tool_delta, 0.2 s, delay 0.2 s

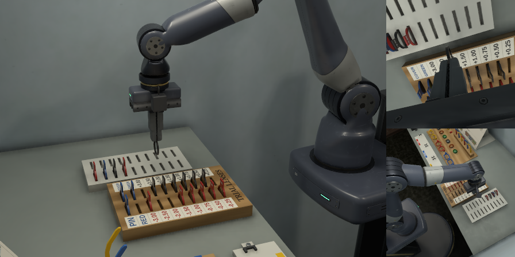R -87 480 1022, -1 100 0, 95 1 32, 2. Camera 609, 0 41 91, 100 0 0

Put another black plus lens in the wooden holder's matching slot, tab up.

R443575499500500500498
